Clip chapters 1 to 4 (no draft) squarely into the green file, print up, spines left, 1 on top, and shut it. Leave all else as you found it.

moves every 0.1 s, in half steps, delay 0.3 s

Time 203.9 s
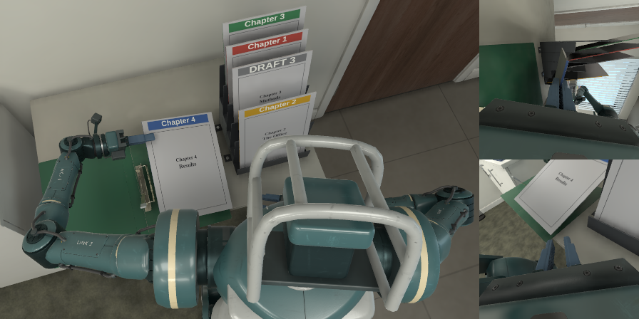C568 R527787335418550526531500595020e646743321 L453777377593522530527404487003e410733292

L500520500
L498510500
hold
L500500500498500500500
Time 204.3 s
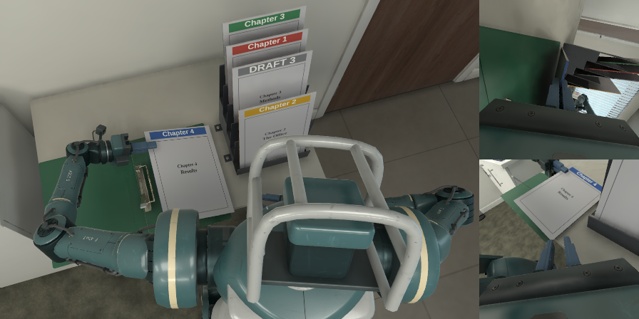C568 R527787335418550526531500595020e646743321 L453790377591530529528404509003e413738296

hold
hold
L500500498498500500537
L500502498498500502500
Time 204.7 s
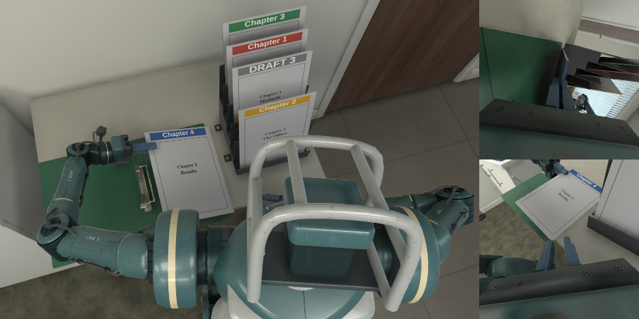C568 R527787335418550526531500595020e646743321 L453791377591529529528404509003e414739296

L500504500496500512500
L500510500492500524500
L500520500488500538500
L498528498486502544500
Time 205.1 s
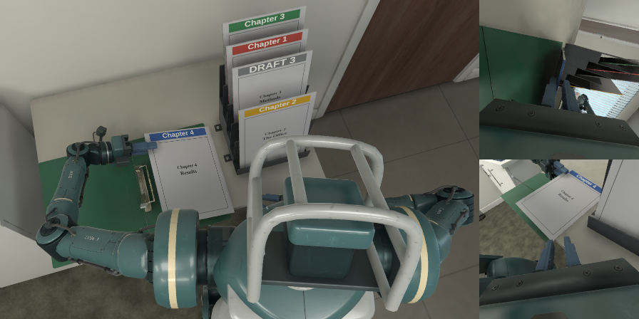C568 R527787335418550526531500595020e646743321 L453792377591530529528405510017e414738296

L490526498488502538500
L482522496492500528500
L478512492496500516500
L476502490
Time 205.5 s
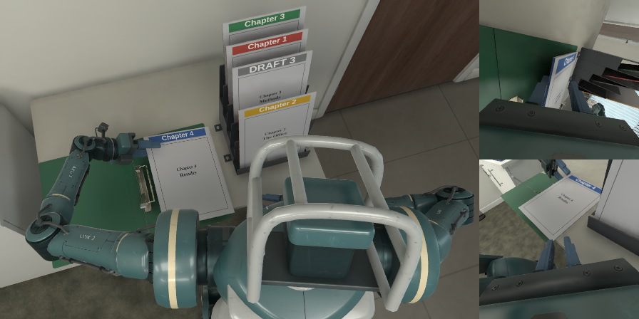C568 R527787335418550526531500595020e646743321 L453796377580554525552416517040e410732296

L476490492
L480482494
L488482496
L496484498
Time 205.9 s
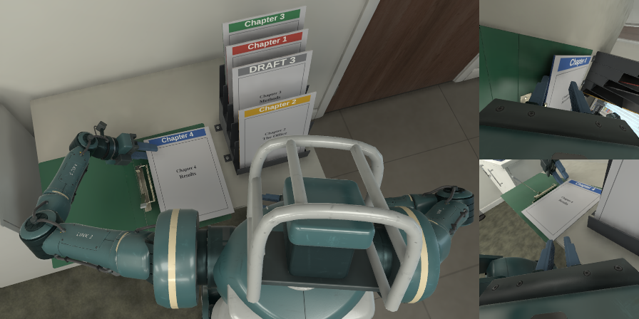C568 R527787335418550526531500595020e646743321 L448799375572566522563425520040e409729296

hold
hold
hold
L520504498496500510480
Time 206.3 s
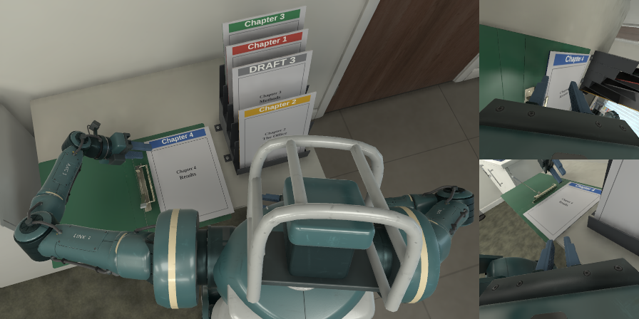C568 R527787335418550526531500595020e646743321 L445795374572566522563425520040e407726294

L544510490494500518500
L572512469494500524500
L592514447494500524500
L585510435496500514500
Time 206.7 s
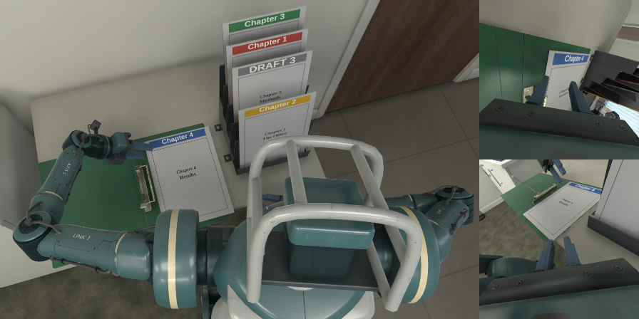C568 R527787335418550526531500595020e646743321 L447795374570568521565427521039e407725294

L567508437
L538514456
L514520482
L500520496
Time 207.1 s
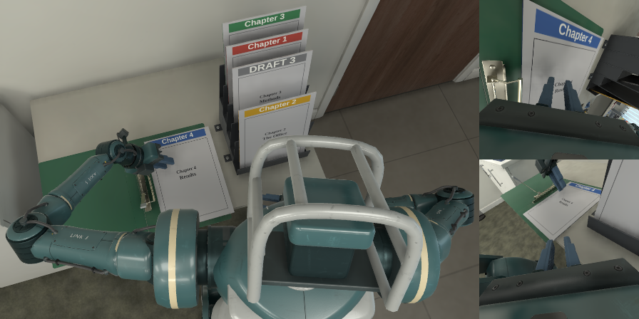C568 R527787335418550526531500595020e646743321 L465798364559579518575439524020e405721292

L494516500
L486510498
L476510496
L470510492
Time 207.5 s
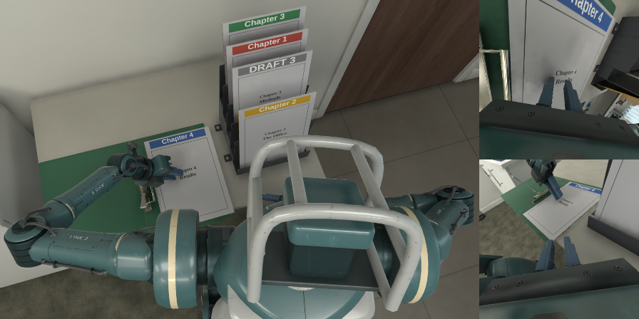C568 R527787335418550526531500595020e646743321 L470801358559579518575438524019e405721291

L470508490
L478502492
L486496496
L494492498
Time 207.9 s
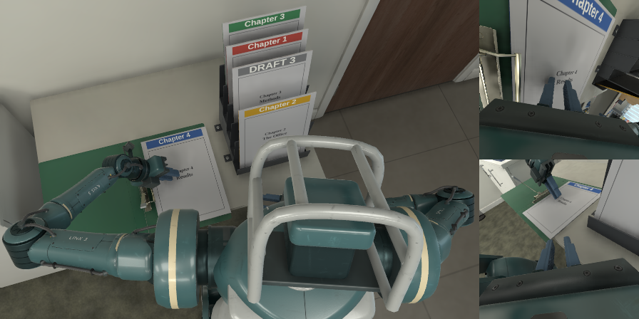C568 R527787335418550526531500595020e646743321 L466801358559578519575438524018e404720289

L498490500
hold
hold
hold
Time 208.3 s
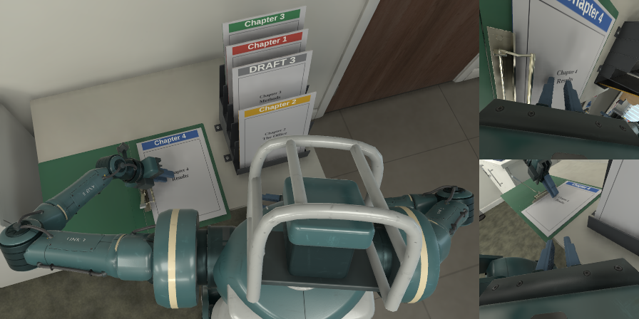C568 R527787335418550526531500595020e646743321 L463801356559579518575438524020e404718288

L506482512508502498500
L514460526518508496500
L522430544532514492500
L529406560544518488500
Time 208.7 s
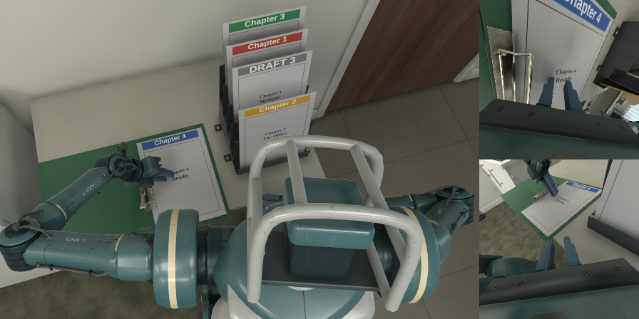C568 R527787335418550526531500595020e646743321 L463800356559579518575439524020e404717288

L533394568550520488500
L535390568550522488500
L537390568550522486500
L537388568552522486500
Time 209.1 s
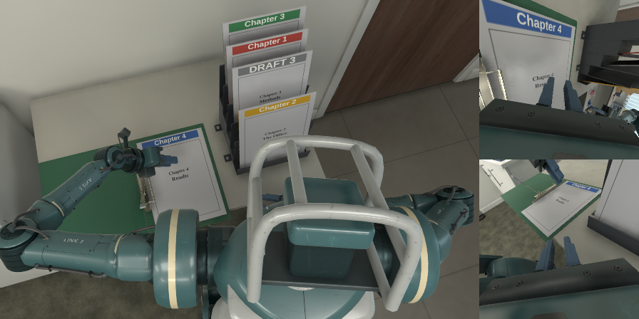C568 R527787335418550526531500595020e646743321 L468785366565570530573431502020e403714288

L533390566550522486500
L533390564550520486500e516534538
L535388564552520486500
L535390562550522488500
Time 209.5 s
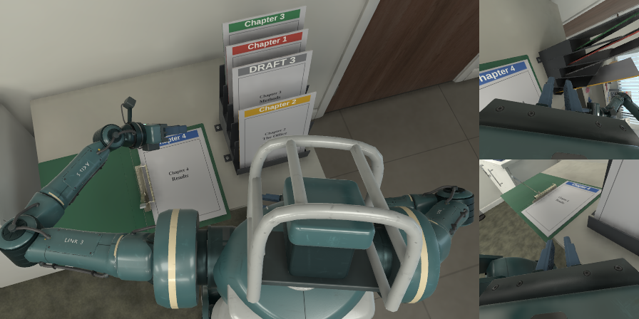C568 R527787335418550526531500595020e646743321 L476760381577549541563432463020e404717291

L533388562550522488500
L533390560550520488500
L536396556548520488500
L538410550542518488500
